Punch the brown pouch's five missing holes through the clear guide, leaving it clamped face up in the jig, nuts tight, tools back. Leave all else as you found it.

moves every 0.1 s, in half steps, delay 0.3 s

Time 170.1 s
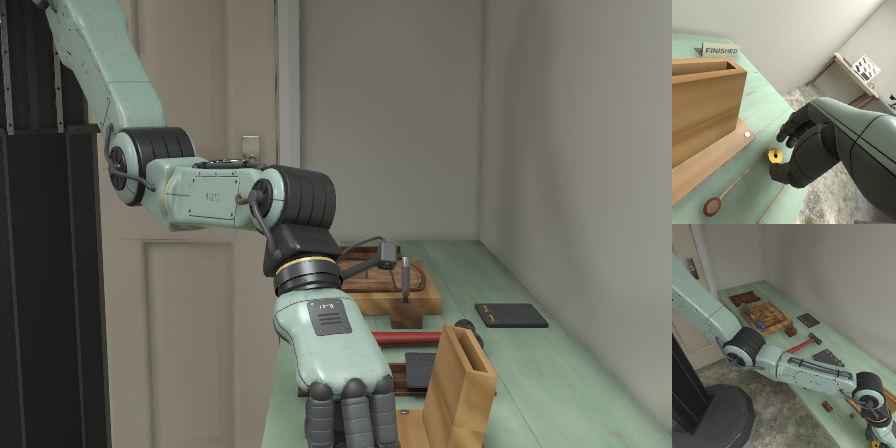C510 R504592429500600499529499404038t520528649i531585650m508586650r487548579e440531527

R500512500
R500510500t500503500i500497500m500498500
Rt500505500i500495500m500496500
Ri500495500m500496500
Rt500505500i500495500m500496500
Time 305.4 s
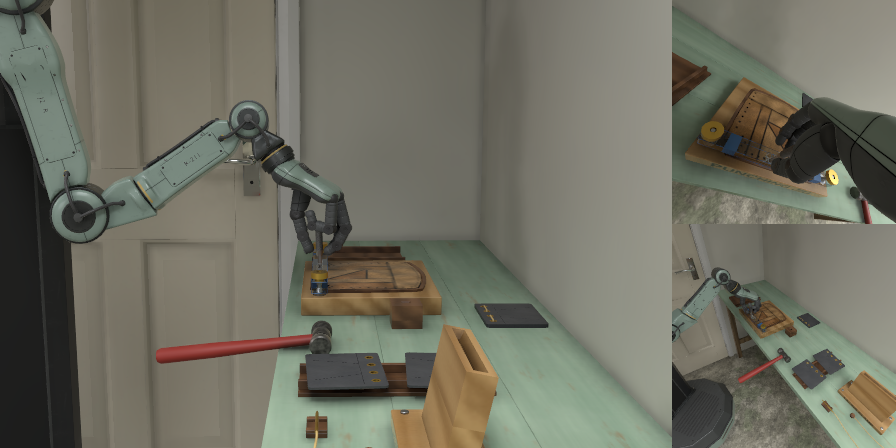C510 R492579637501600501598499481022t520536649i531578650m508577650r487548580e385562624

hold
Rt500503500i500496500m500497500
Rt500505500i500495500m500496500
Ri500495500m500496500
Rt500504500i500495500m500495500
Rt499504500i500495500m500496500
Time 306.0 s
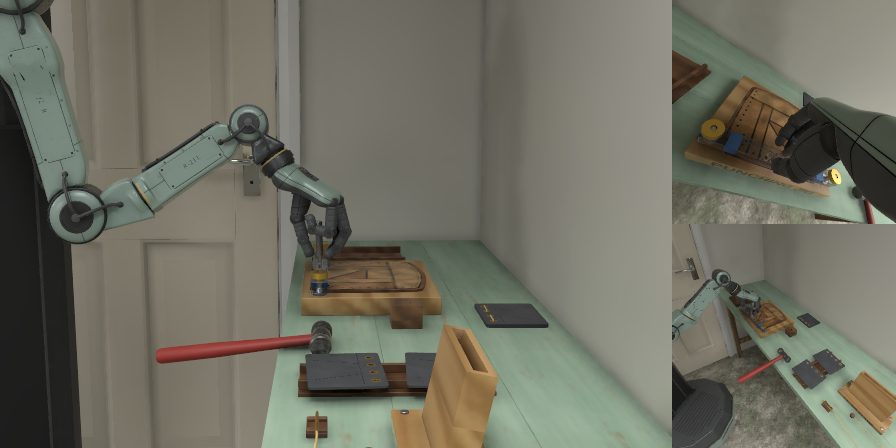C510 R492581637501600501598499481019t520537649i531575650m508575650r486548580e384562624

Rt499504500i500495500m500495500
Rt500499500i500494500m500501500
Ri500494500
Rt500505499i500499499m500497499
Rt500509497i499499498m500494498r500501497
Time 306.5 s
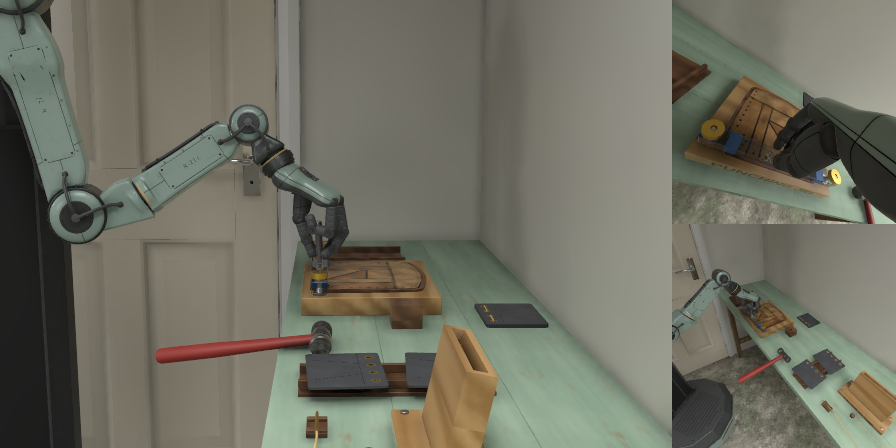C510 R492580637501600501598499481007t520543649i531567650m508569650r486548580e385562624

Rt501512496i499499498m500493497r500500496
Rt500510497
Rm500493497r500500497
Rt499507498r500500497
Rt499505499i500500501m500494498r500500497
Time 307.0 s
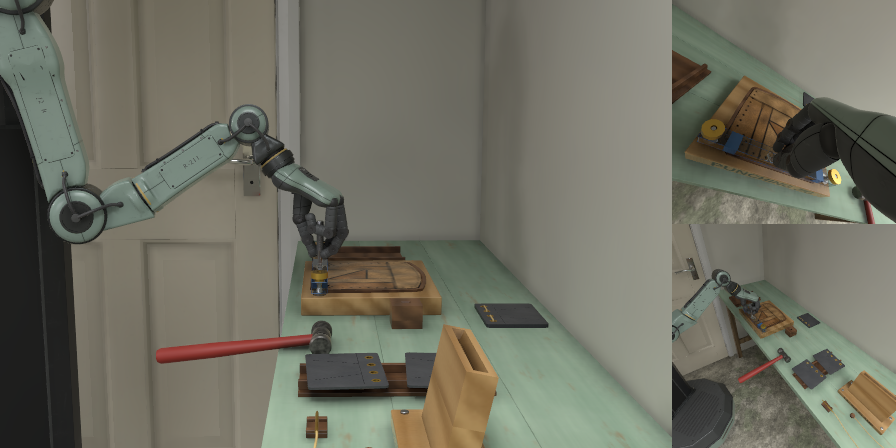C510 R492581637501600501598499481002t520545648i530563649m508569650r486549577e384562624

Rr500501497
Rr500501497
R500494500t499506498i500500499r500501497
R498484500500502502500
R498472500r500501498
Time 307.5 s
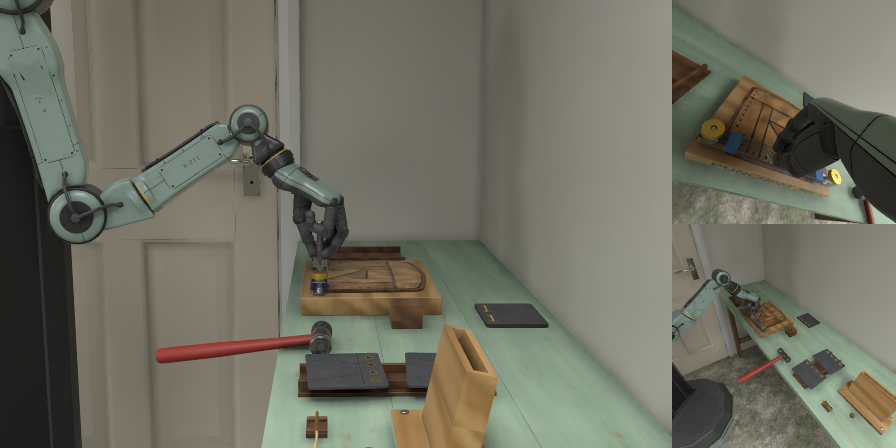C510 R492581637501600501598499481003t521545649i530563649m509569650r486549572e384562624

R498466498498500502500
R499474490
R501492482t499507498i500499500r500501499
R501502482t499508498m499493497
R501502490t499509497i500498500
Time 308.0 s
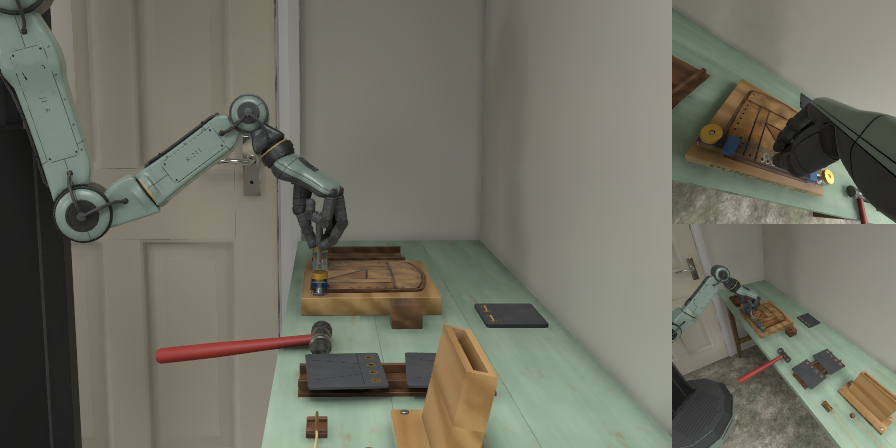C510 R491575636500600500598500480003t521545649i530563649m509570650r486550569e387561624

Rm499492496
hold
hold
R500502500
R500508500
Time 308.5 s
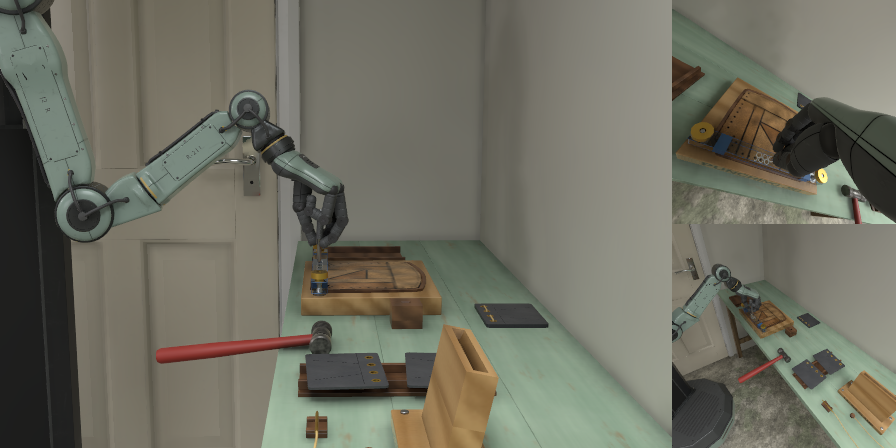C510 R491574633500600500598500481001t521546648i530562649m508570650r486551568e388561624

R500510500
R500510500
R498510500
R498512500
R500512500
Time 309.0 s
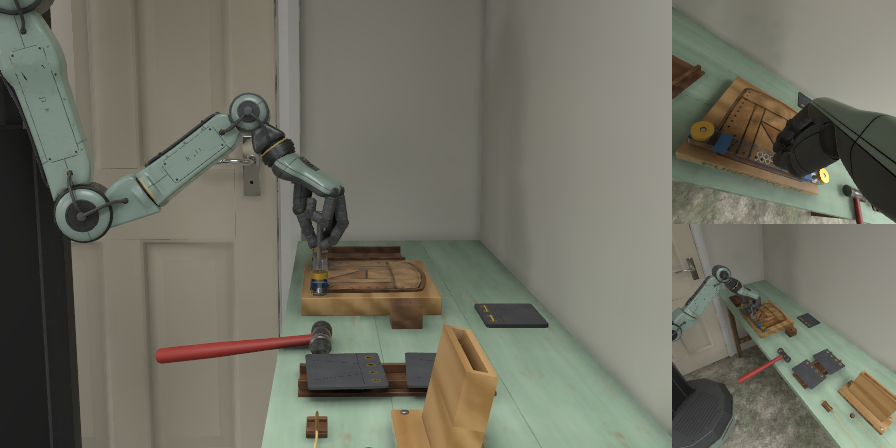C510 R491576633500600500598500481001t521546648i530562649m508569650r486551568e387561623

R500512500
R498510500
R498510500
R500508500
hold
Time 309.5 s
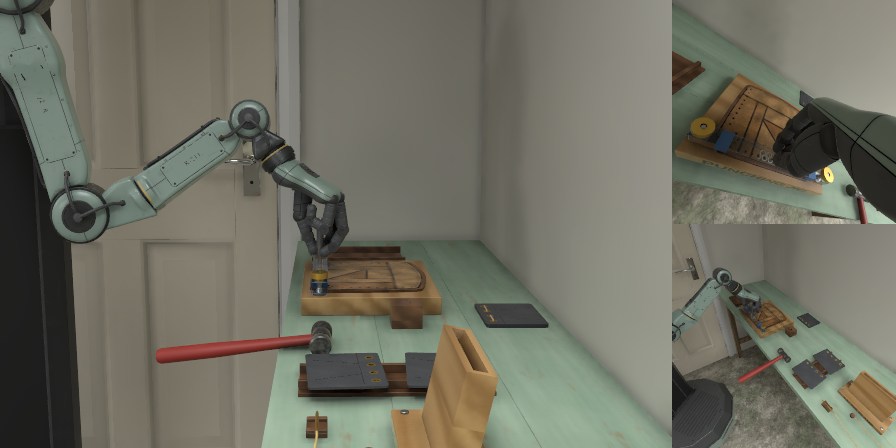C510 R491579633500600500598500480001t521546648i530562649m508569650r486551568e386561623

hold
Rt498506498m500495498
Rt499502500m500498500
Rt500499500i500501500m500501500
hold
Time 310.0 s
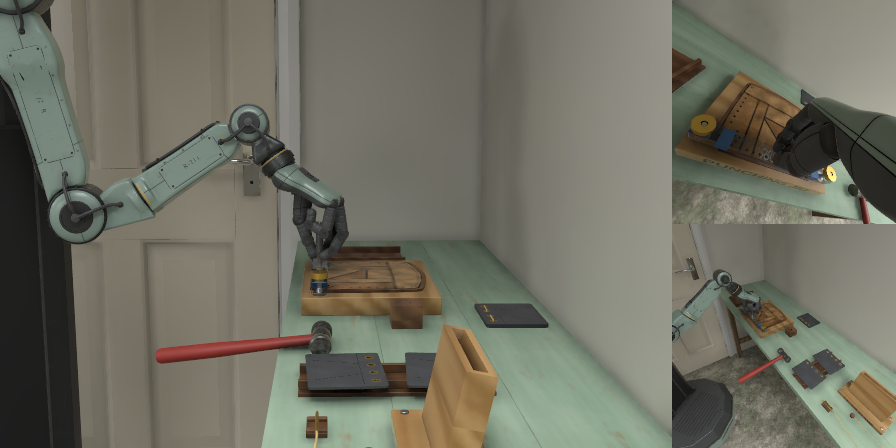C510 R491581633500600500598500480001t521546648i530562649m508569650r486551568e385562623

Rt500499499i500502500m500501499
Rt500499500i500502500
Rt500496500i500504500m500503500
Rt499492500i500511501m500507500r500499504
Rt499490500i500514501m500510500r500499506
Rt499491500i500512501r500499506
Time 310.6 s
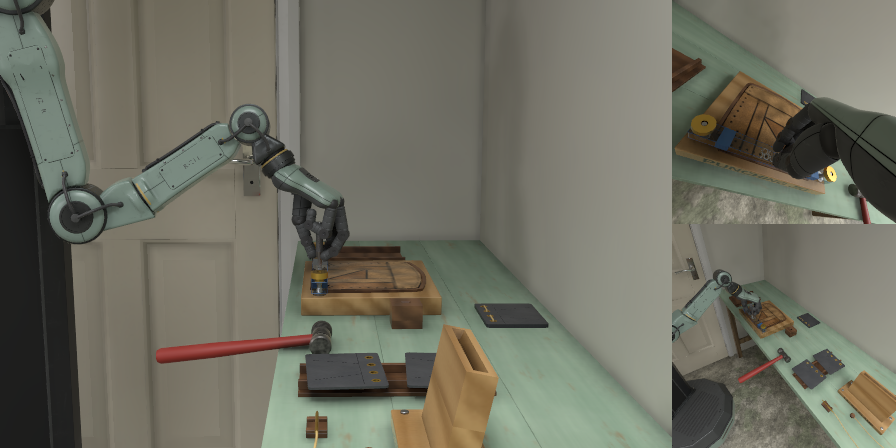C510 R491581633500600500598500480004t521544648i530563649m508571650r486551568e385562623

Ri500507500m500503500r500499506
Rr500499505
R500496500r500499505
R500480500
R500458500
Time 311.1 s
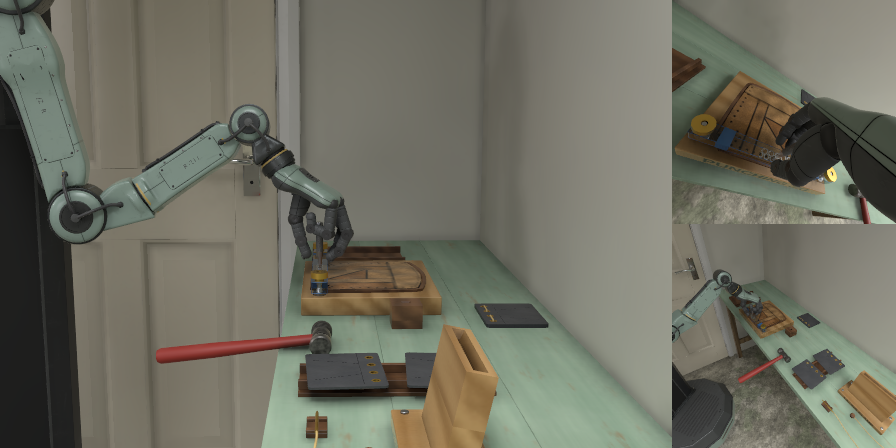C510 R491581633500600500598500480029t520532648i530579650m508581650r486550575e385562623

R500434500
R498422494500502500500
R500436470506510502500
R500462440510520507500
R494502407515532509500
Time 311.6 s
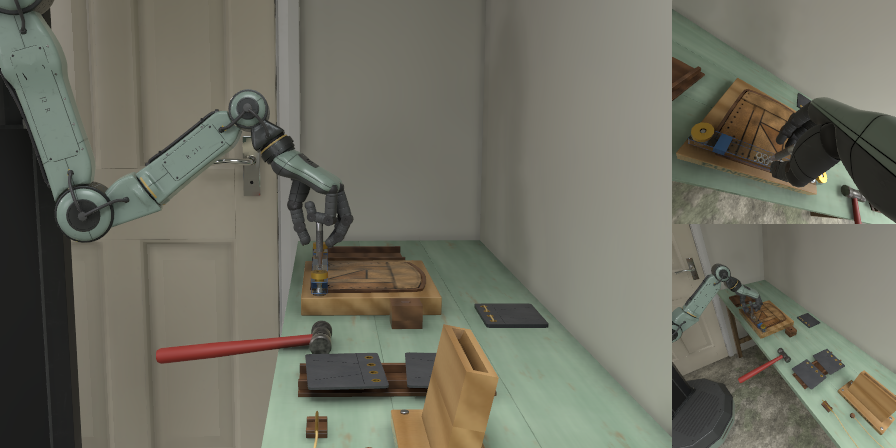C510 R491572633500600500598500481030t520532648i530580649m508581650r486549580e389561624

R489530389519540509500
R482542383521542509500
R476540384522542507500
R469540388520544507500
R463540389520544507500
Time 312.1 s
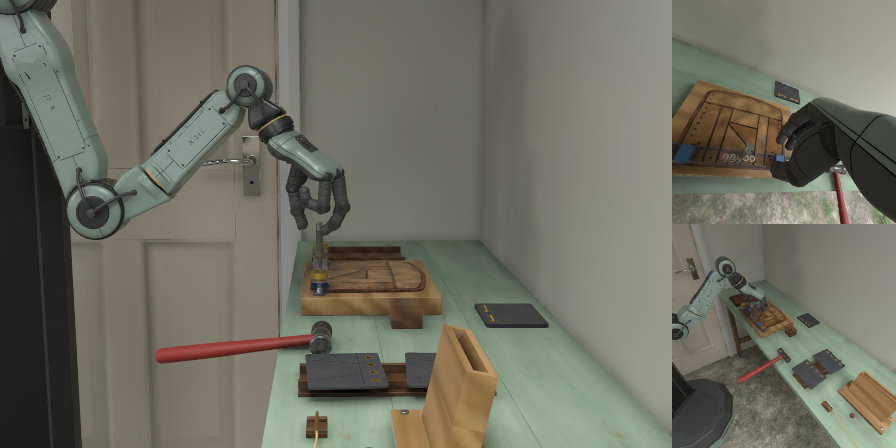C510 R490566615496599512591509459030t520532648i530580649m508581650r486549580e395559619

R455540393522544505500
R451538397522546503500
R444536402520546503500
R440534406520544503500
R436534410522546501500
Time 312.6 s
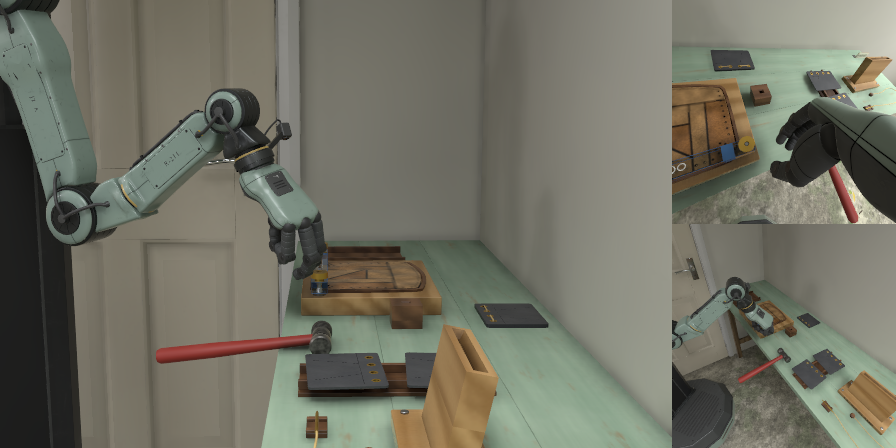C510 R481577584499593536566527430030t520532648i530580649m508581650r486549580e389560610

R431534415522546501500
R431530425520542501500
R436526436518538501500
R451520453512530501500
R466514470508522501500
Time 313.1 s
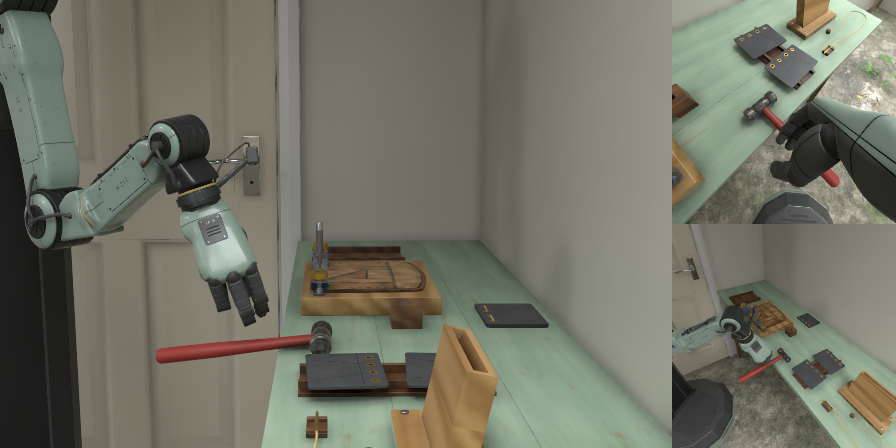C510 R466586561516584551533544417030t520532648i530580649m508581650r486549580e382561605

R479508483506514500500
R489504491502506500500
R494502496
hold
R500500500500500500500
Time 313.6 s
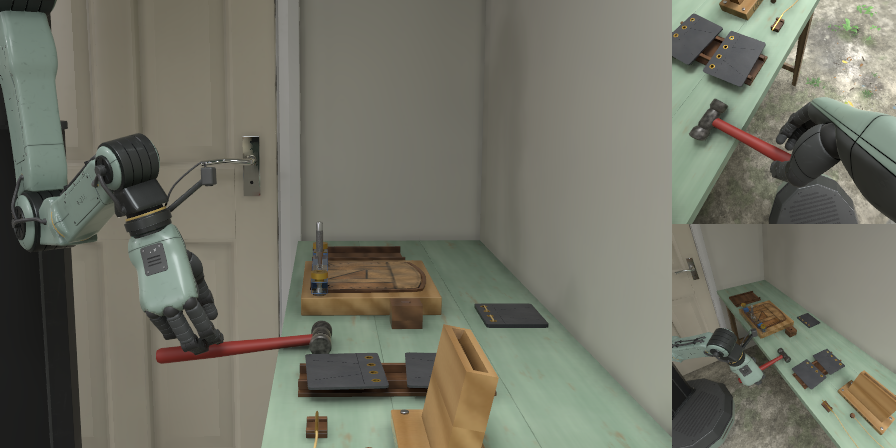C510 R453591547532576556508557418030t520532648i530580649m508581650r486549580e377562603

hold
Rt501500500i501502501
Rt520509500i502518502m501508503r500499502
Rt549531489i503545496m501535505r500498521
Rt559553471i503571479m500573494r496533557
Rt539567453i502565471m497583476r492595553
Rt502564449i500540476m497562469r492617516
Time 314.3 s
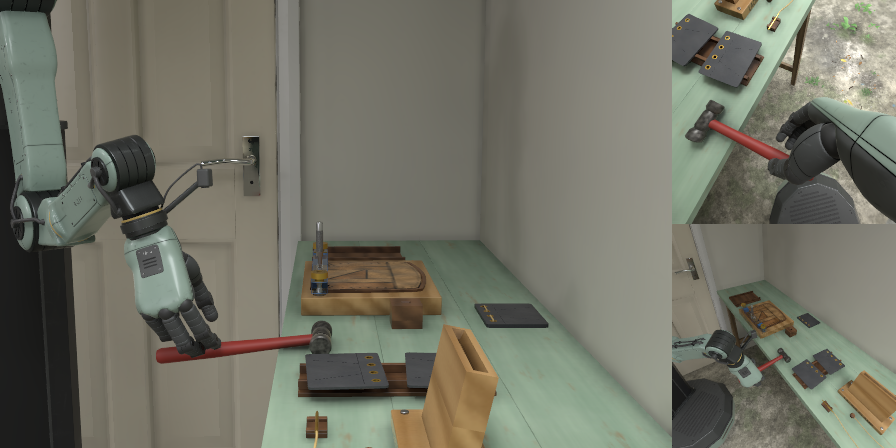C510 R452592547533576556508557418032t525533649i531585651m508583651r486549580e377562604

Rt486542467i500514489
Rt487520483i500505495r499532481
Rt494504498i499491505m500497502r500505495
Rt502497503i497465514m500473516r501487507
Rt504494506i497443508m500444517r503460513
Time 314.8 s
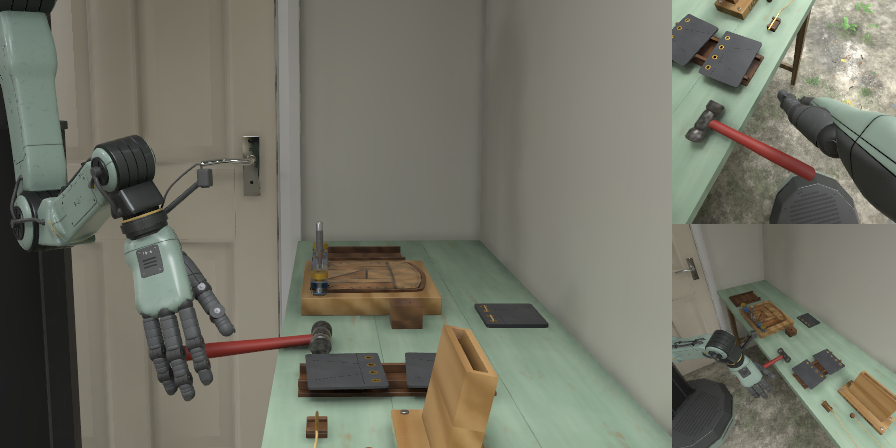C510 R452591547533576556508557418033t574622590i534666623m506681625r478663627e377562603

Rt505494505i498448496m500437503r504443505
Rt506494503i499470492m500455495r503452496
Rt505497501m500479494r502470490
Rt503497501i499495498m500490496
Rt501499501
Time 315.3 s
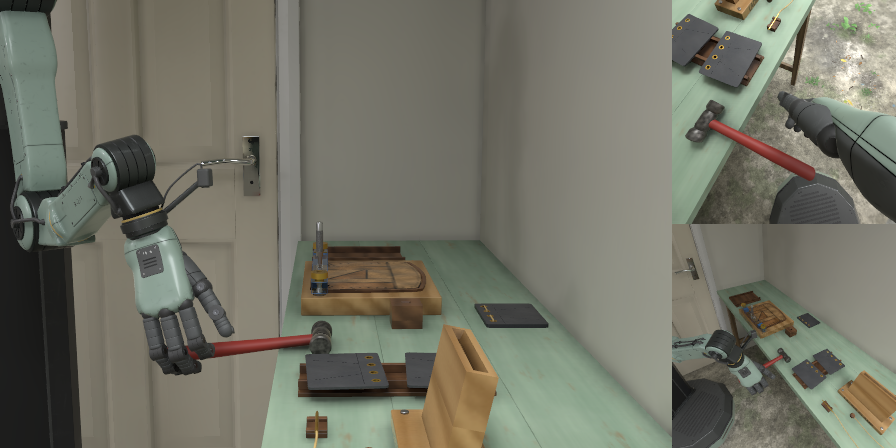C510 R452591547533576556508557418000t575618594i531605629m506617639r482614635e377562603

R502502502i500498499
R507512511
R513524519500502500500
R520538531
R525548540500502500500
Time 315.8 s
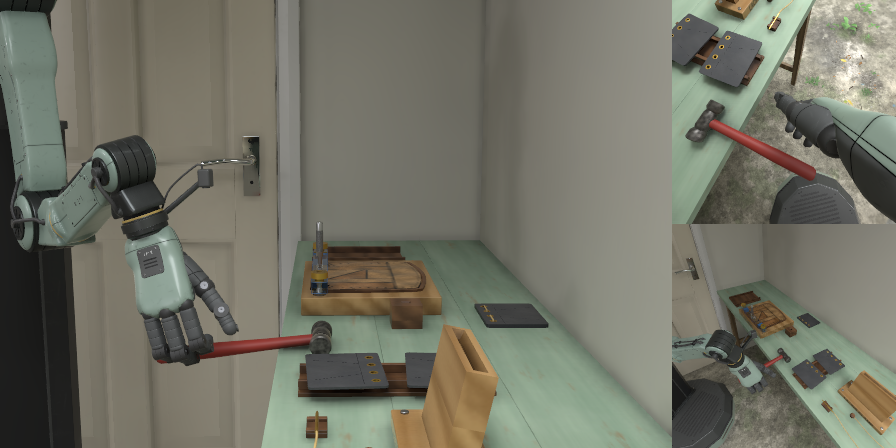C510 R452592547533576556508557418000t579614595i530597626m506602633r483595627e377562604

R525548540500504500500
R522540535
R516530529
R511518521i500493497m500492497r500492497
R507514516i499485492m500483491r501484491
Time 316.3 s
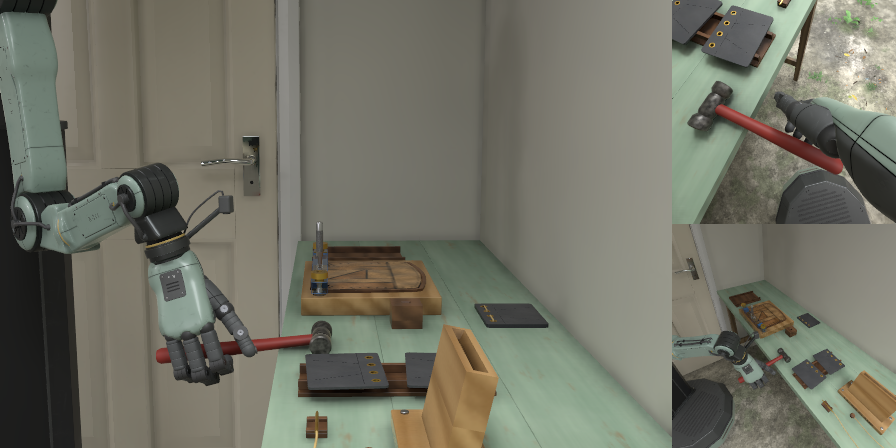C510 R458602555534576555506557418000t579614596i530597626m506602633r483595627e375563609

R505510514i499485491m500483491r501484491
R503508512i499487490m500485489r501486489
R503506510i500488489m500487488r500488488
R502504506i500490489m500489487r500490488
Ri500491488m500490487r500491487
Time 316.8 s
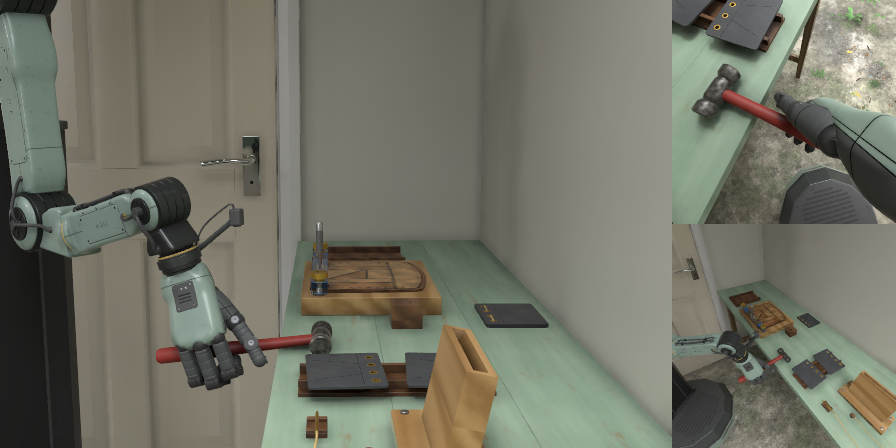C510 R461608561534576555506557418000t579614596i529583618m506586625r484580619e373563612

Ri500501501m500492487r500501502
Rm501492486
Rm500492486
Ri500499499m500493488r500499499
Rt499500500m500500499r500498498
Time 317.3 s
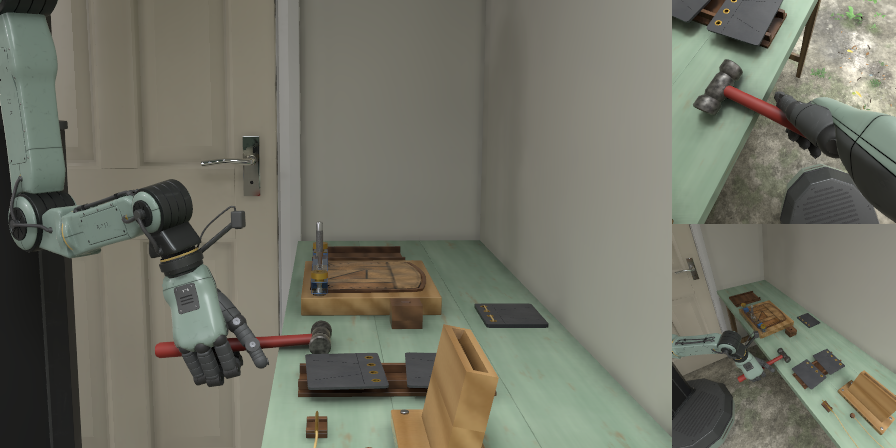C510 R461609563534576555506557418000t579615595i529571606m506567603r484567605e372563613

Ri500498497m500500499r500498497
Ri500498497m500500499r500498497
Rt496502499i500497496m500500498r500497496
Ri500497496m500500497r500497496
Ri500497496r500498496
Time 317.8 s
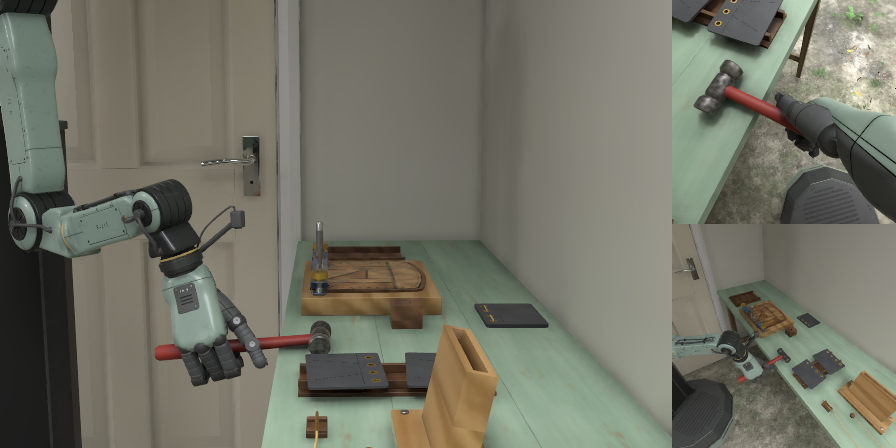C510 R461609563534576555506557418000t578615595i529571606m506561593r484568606e372563613

Rm500499497r500498497
Ri500498497m500499497r500498497
Rt502499501i500498497m500500497r500498497
Rt504498501i500498497m500500497r500498497
Ri500498497m500500497r500498497
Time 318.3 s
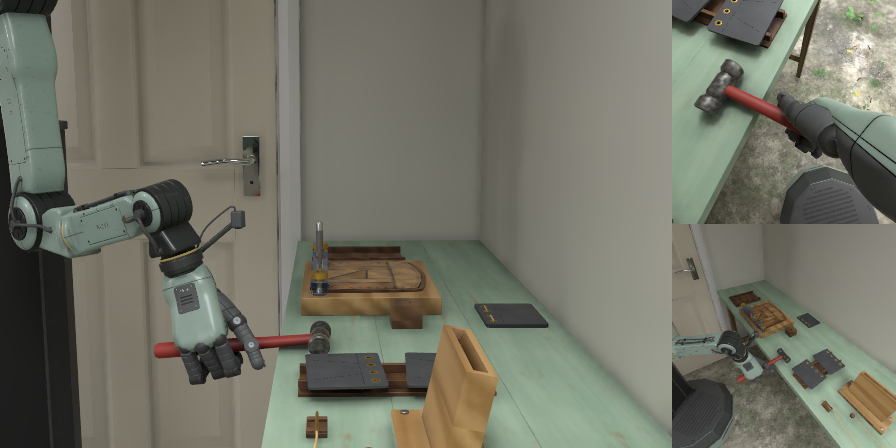C510 R461609563534576555506557418000t575617594i529567602m506559589r484564600e372563613

Ri500498497m500500497r500499497
Ri500498497m500500497r500499497
Ri500498497m500500497r500499497
Ri500498497m500500497r500499497
Ri500498497m500500497r500499497
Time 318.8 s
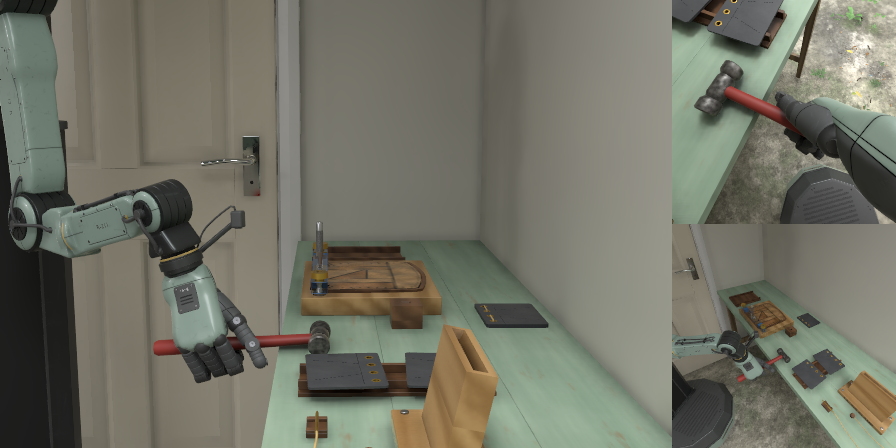C510 R461609563534576555506557418000t578615595i529564600m506557586r484561596e372563613

Ri500498497m500500497r500499497
Ri500498497m500500497r500499497
R500496498i500498497m500500497r500499497
R500486496496502500500i500498497m500500496r500499497
R500474494490502499500i500499497r500499497
